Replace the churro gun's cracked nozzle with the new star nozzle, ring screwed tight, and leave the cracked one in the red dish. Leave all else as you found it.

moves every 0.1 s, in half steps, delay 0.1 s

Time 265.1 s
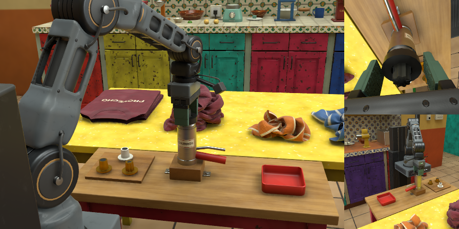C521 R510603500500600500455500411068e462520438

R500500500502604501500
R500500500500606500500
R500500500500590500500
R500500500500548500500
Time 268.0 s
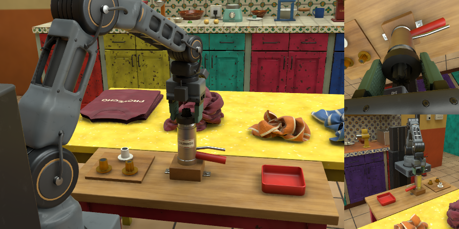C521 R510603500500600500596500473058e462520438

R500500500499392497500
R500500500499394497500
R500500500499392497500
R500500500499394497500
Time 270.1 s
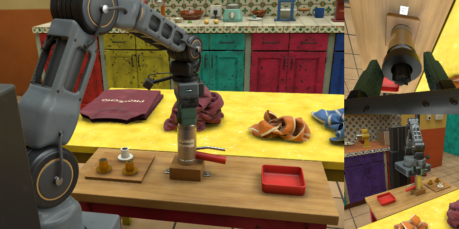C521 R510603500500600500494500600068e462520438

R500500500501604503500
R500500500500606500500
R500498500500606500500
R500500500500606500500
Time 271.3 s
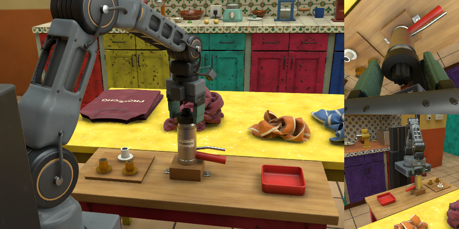C521 R510603500500600500574500432068e462520438

R500500500499606502500
R500500500499606502500
R500500500500608500500
R500500500502606501500
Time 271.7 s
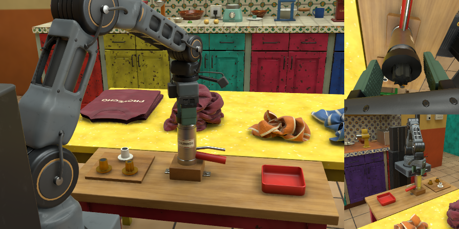C521 R510603500500600500503500400068e462520438

R500500500502604501500
R500500500500606500500
R500500500500606500500
R500500500499608502500
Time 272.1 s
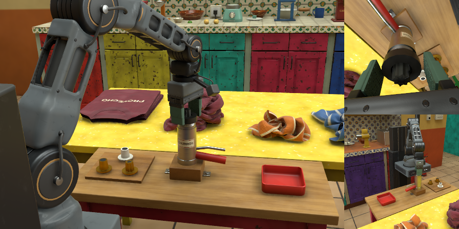C521 R510603500500600500431500428068e462520438

R500500500501608503500
R500500500502588501500
R500500500500548500500
hold
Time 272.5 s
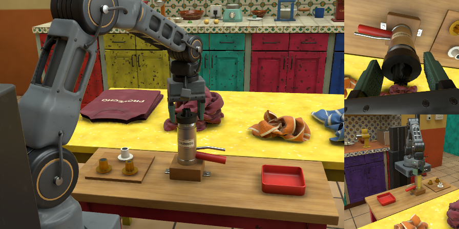C521 R510603500500600500401500489068e462520438

R500500500
R500498500500500500478
hold
R500500500
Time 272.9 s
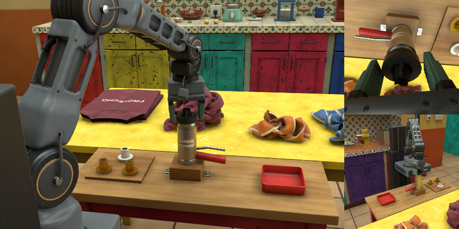C521 R510603500500600500400500492068e462520438

hold
hold
hold
R500500500500482500500
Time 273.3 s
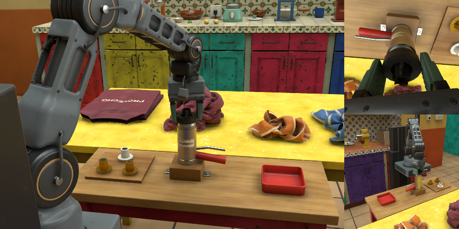C521 R510603500500600500400500492059e462520438

R500500500501442498500
R500500500501410498500
R500500500501396498500
R500500500501392498500
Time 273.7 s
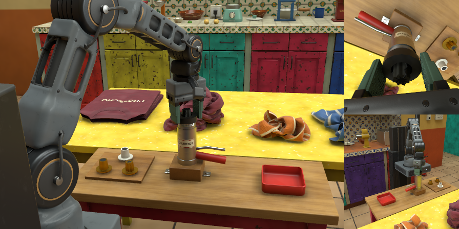C521 R510603500499600500416500446058e462520438

R500500500499394497500
R500500500501394498500
R500500500501394498500
R500500500501392498500
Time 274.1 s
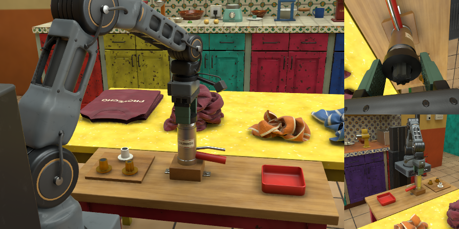C521 R510603500500600499479499402059e462520438

R500500500501392498500
R500500500501392498500
R500500500500394500500
R500500500500394500500
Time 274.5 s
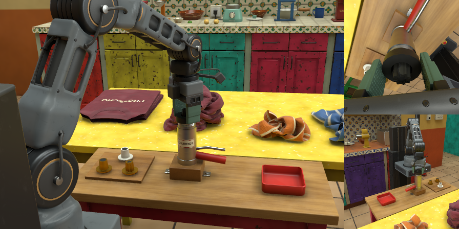C521 R510602500500600500556500417059e462520438

R500500500500394500500
R500500500500394500500
R500500500501394498500
R500500500501392498500
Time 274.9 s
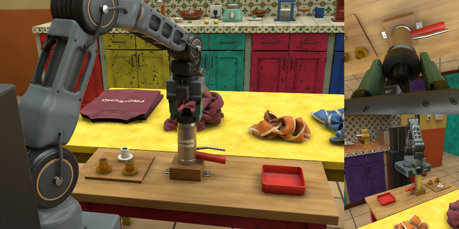C521 R510602500500600500596500472058e462520438

R500500500500392500500
R500500500499394497500
R500500500499394497500
R500500500501394498500
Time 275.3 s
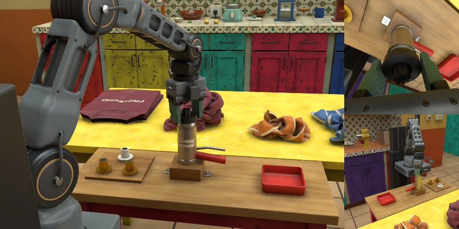C521 R510602500500600500582500558059e462520438

R500500500501392498500
R500500500501394498500
R500500500501392498500
R500498500501408498500
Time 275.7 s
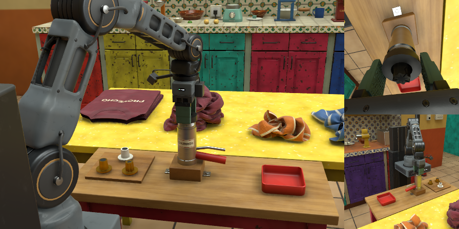C521 R510602500499600499515501599058e462520438

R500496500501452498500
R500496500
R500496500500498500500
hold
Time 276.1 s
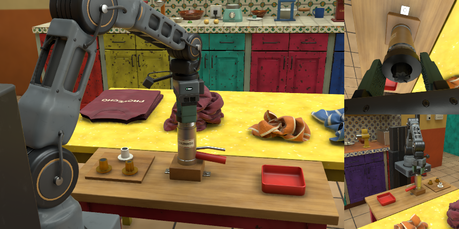C521 R510602500500600500483500599058e462520438

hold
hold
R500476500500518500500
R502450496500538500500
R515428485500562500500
